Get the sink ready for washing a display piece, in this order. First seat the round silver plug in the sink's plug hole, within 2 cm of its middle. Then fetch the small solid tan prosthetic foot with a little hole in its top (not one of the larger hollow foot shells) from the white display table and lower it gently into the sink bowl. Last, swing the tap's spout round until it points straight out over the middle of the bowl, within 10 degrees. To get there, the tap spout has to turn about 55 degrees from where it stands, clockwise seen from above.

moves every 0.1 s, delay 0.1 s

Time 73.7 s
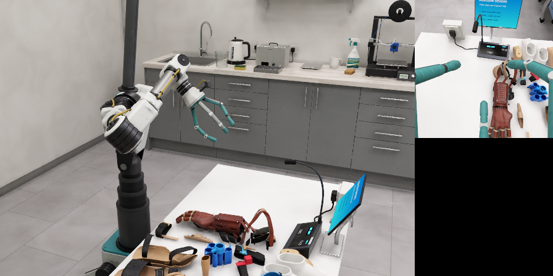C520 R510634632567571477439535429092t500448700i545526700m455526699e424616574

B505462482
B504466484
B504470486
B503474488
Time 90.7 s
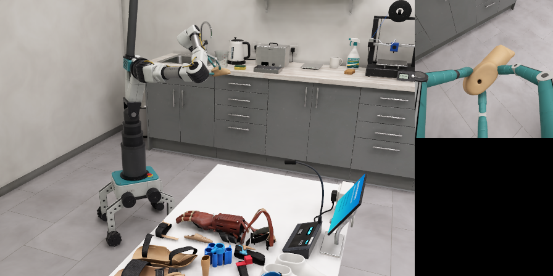C520 R511634929566570527507530405043t500472699i526513698m476511698e484616830

B500502501
B503503502
B507507505
B510512508
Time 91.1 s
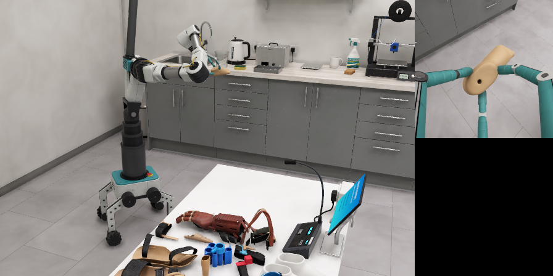C520 R512635931565570528507531405043t500472699i526513698m476511698e486616833

B513517510
B516521512
B519524514
B521527517
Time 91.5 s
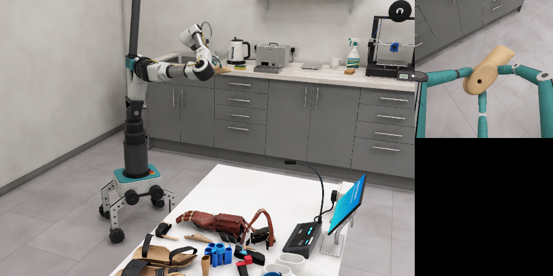C520 R514634948564570530511531405043t500472699i526513698m476511698e493615849

B524530519
B527533521
B530537523
B532540525
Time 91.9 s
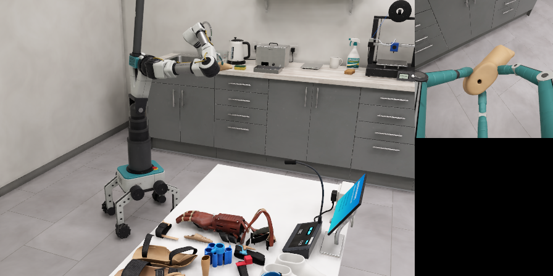C520 R518635974562570534517531406043t500472699i526513698m476511698e502616875

B533543527
B535546528
B538549530
B540551531
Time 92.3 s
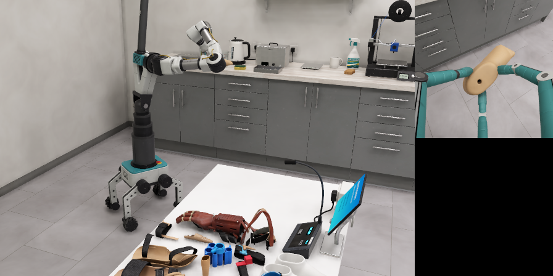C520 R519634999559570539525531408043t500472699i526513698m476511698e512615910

B541553533
B542554534
B543555534
B544557535
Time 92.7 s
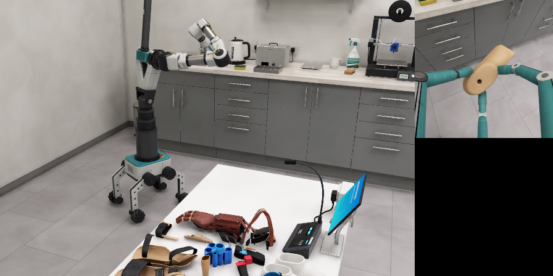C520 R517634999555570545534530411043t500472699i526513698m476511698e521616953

B544558536
B545559536
B545560536
B546560537
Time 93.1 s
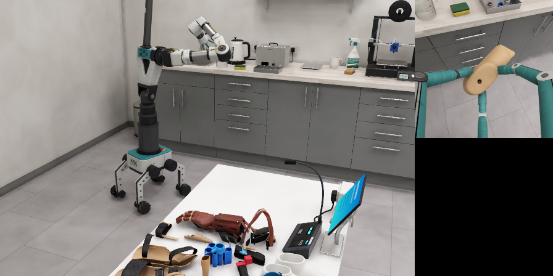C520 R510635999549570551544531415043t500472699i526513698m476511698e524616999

B545559537
B545558536
B544558536
B544557535
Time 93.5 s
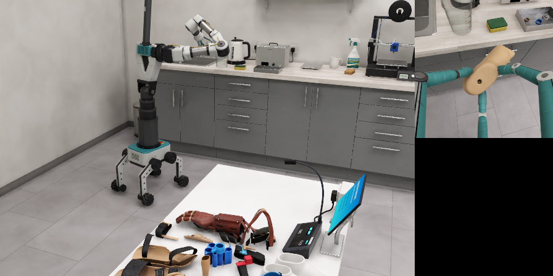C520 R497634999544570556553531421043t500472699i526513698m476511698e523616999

B543556534
B542554533
B540552533
B539550532
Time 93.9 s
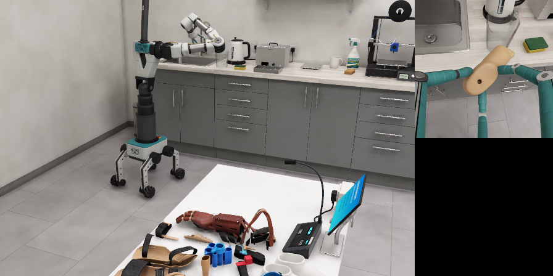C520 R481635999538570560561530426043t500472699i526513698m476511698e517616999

B538548530
B536546528
B533543526
B531540525
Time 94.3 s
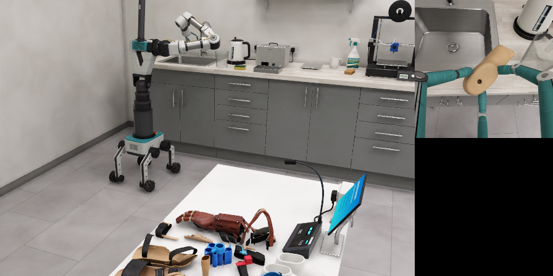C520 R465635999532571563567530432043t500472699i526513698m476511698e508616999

B529537523
B526533521
B524530519
B521527517
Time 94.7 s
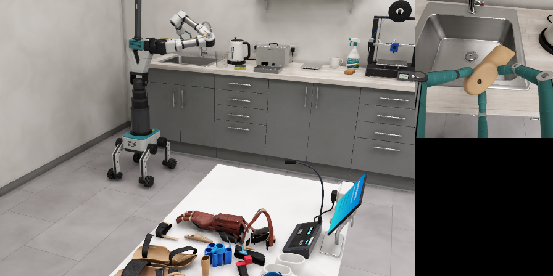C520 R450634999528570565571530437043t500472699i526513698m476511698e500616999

B518523514
B515519512
B513515509
B509511507
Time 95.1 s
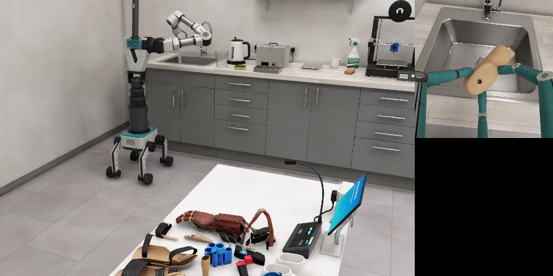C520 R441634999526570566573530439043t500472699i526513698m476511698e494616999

B506507505
B503504502
hold
hold
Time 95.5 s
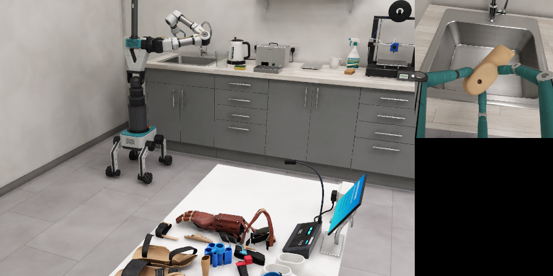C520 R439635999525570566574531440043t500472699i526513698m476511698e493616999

hold
hold
R504503504499499500500
R511508508497499500500
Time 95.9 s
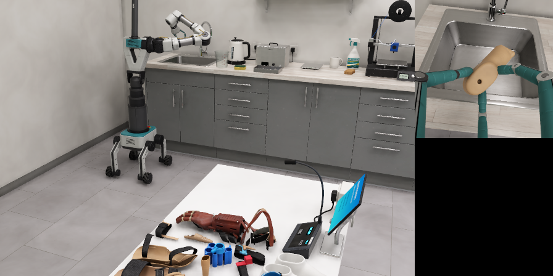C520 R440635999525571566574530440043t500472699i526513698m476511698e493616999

R521516513495498500500
R528522518494497499500
R536527523492496499500
R542531526491495499500
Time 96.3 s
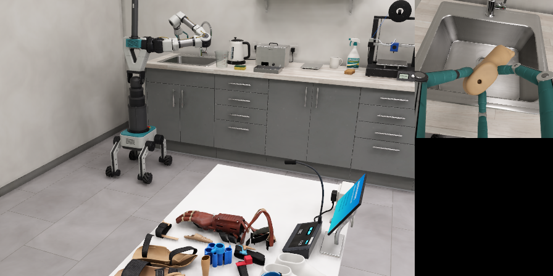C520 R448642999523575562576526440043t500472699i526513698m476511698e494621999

R545534529490495500500
R546535529490495500500
R546536529490495499500
R545537529491495499500
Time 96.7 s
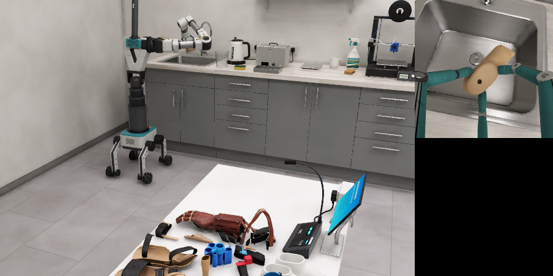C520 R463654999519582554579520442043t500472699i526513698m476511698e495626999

R543540529491495499500
R539543528490495499500
R534547527490495499500
R528552525490495499500e496513518
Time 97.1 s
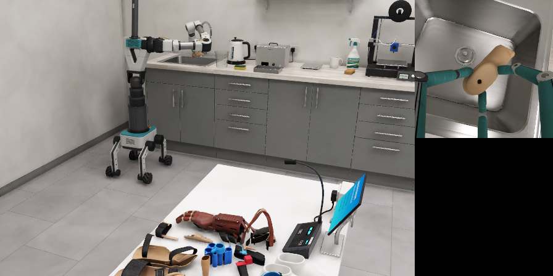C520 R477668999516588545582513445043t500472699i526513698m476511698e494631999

R521556522491495499500e495514519
R514559519491496499500e494516520
R509561517492496499500e493518520
R506562515492496499500
